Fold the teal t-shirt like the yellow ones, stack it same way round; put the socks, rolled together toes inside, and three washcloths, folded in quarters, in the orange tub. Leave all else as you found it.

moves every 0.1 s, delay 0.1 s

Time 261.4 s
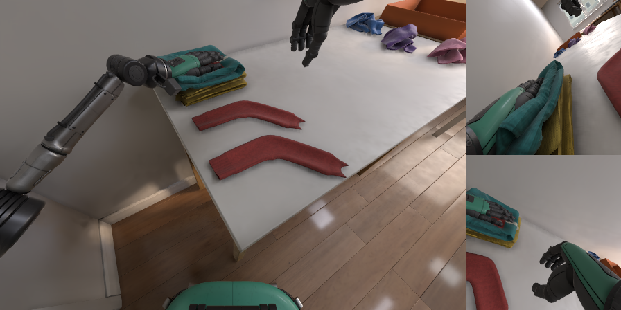C554 R537536351497599514483486598040t515519625i521575626m504574625r488575622l472576609e608516272 L478570374529588537445547431030t556396574i527356597m505347602r482355597l460378585e407563272 E500532

L500504501498499501500t497499500l500501501
L500504501498500501500l500500501
L500505501497500502500t496499500r500500501
L500506501497500502500t501501500
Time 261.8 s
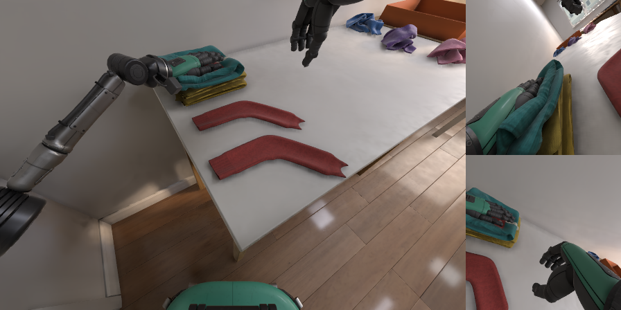C554 R537536351497599514483486598040t515519625i521575626m504574625r488575622l472577609e608516272 L478571374528589535445545430029t554395574i527356597m505347601r483355597l460377585e407563273 E500532

L501506501497500502500m499500501
L501507501496499503500
Lt502501501r500502502l500502502
L501507501497500502500t502501501i500501501
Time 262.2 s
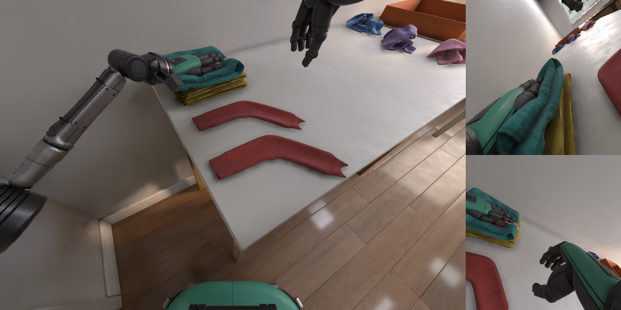C553 R537536351497599514483486598040t515519625i521575626m504574625r488575622l472577609e608516272 L478571374526591533444542428030t555396574i527356596m505345601r483354596l460376584e408562274 E500532

Lm499502502
Lm499502503r499502502
hold
hold
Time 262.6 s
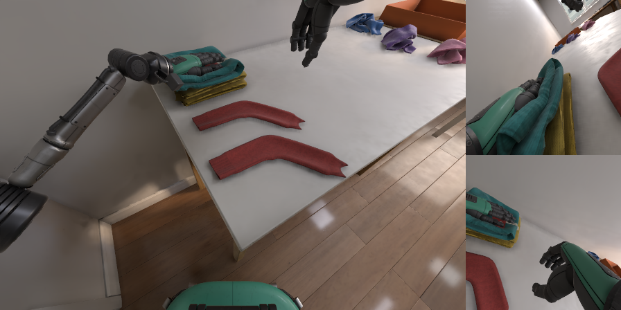C553 R537536351497599514483486598040t515519625i521575626m504574625r488575622l472577609e608516272 L478571375526591533444542429030t556396574i527356597m504345601r482354596l460377585e408562274 E500532

Lm500503503r500503503
L501506500
hold
hold
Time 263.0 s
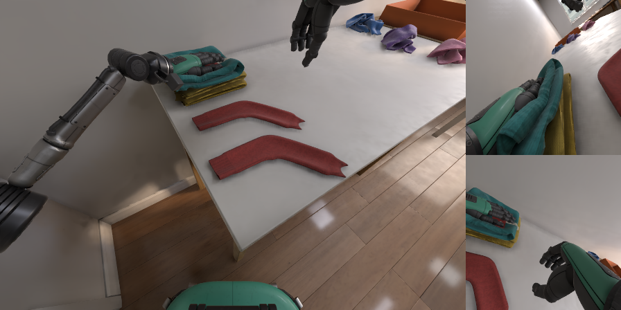C553 R537536351497599514483486598040t515519625i521575626m504574625r488575622l472576609e608516272 L478571374526591533444542429030t556396574i527357597m504346601r482355597l460377585e408562274 E500532

hold
hold
L500496501498500501500
L501492501r500503503
L501486501m500502502
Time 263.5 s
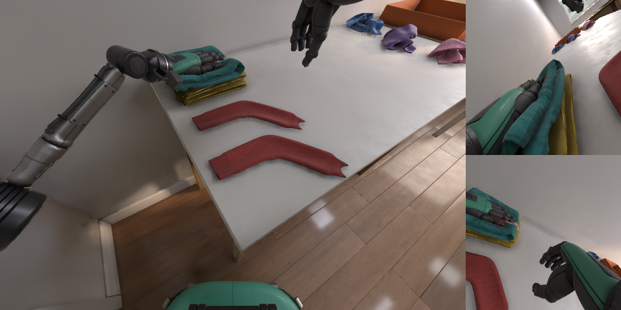C554 R537536351497599514483486598040t515519625i521575626m504574625r488575622l472576609e608516272 L478569374525591532444541428030t556397575i527357597m504347603r482356598l460378586e408561274 E500532

L500480500500500500500t500499500m500500499l500500499
L500476500m500499499r500499499l500499499
L500475499500499500500m500498498r500498498
L499476497499496500500t497499500
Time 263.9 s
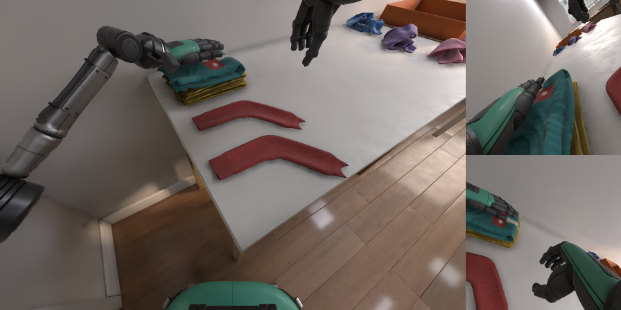C554 R537536351497599514483486598040t515519625i521575626m504574625r488575622l472576609e608516272 L478561374525591532444541428030t557397574i527357597m504347602r482357599l460377585e408559276 E500532

L498477493499494501500t494498500
L496478488499494501500t498499500
L493478485498494501500t501500500r500499500
L491480482498494502500t503501500
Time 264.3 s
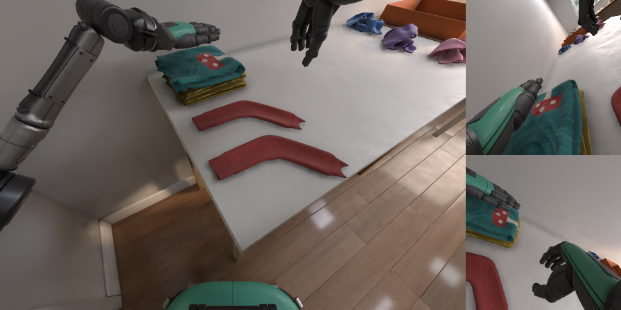C554 R537536351497599514483486598040t515519625i521575626m504574625r488575622l472577609e608516271 L476551371522592533450539423029t553395575i527357597m504347602r482356598l460377585e407555277 E500532

L491482479498494502500
L491485477498494501500t501500500r500500499
L490486478498495501500r500499498
L490489480498496501500
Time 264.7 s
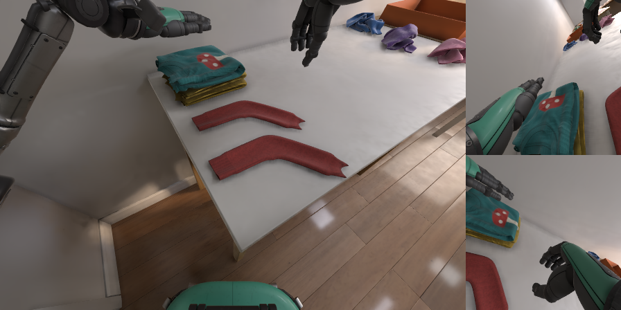C554 R537536351497599514483486598040t515519625i521575626m504574625r488575622l472576609e608516271 L472544362517593532457537418030t556396574i527357597m504347602r482355598l460377585e403553275 E500532

L492492483499497501500t501500500r500499498
L496496490t500500499r500498497
L499499496499499500500t499500500r500498497
Lt499500500
